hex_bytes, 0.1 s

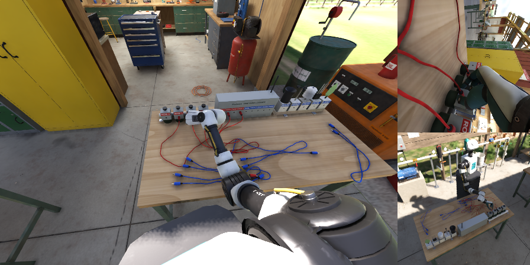R -38 571 597, -9 65 75, -99 0 -12, 9, tips 15 30 124, 15 64 126, 6 43 74, -10 40 66, -22 39 59. Base. Head -22 48. Camera 635, 0 75 66, 100 0 0

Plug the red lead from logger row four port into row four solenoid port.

80680480E800800800E88800800800800800800800800800800800800800800800800800800800800
